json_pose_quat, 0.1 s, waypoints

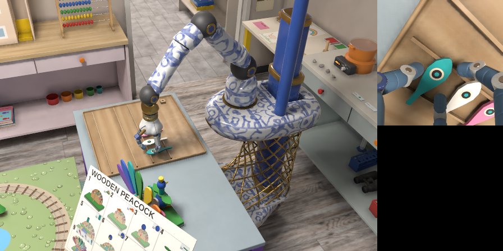R 514 127 43, 0 0 -100, 18 -98 -1, 48, tips 0 -32 147, 28 16 146, -28 16 147. Base. Camera 835 1339 1140, -29 -73 -62, -94 35 2
{"arm": {"position": [0.514, 0.127, 0.043], "rotation": [0.003, -0.996, -0.089, 0.002], "gripper": 0.048, "thumb": [0.000, -0.032, 0.147], "index": [0.028, 0.016, 0.146], "middle": [-0.028, 0.016, 0.147]}, "base": [0.000, 0.000, 0.000]}

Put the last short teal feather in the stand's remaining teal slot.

{"arm": {"position": [0.515, 0.127, 0.025], "rotation": [0.003, -0.996, -0.091, -0.002], "index": [0.027, 0.016, 0.146]}, "base": [0.000, -0.001, 0.000]}
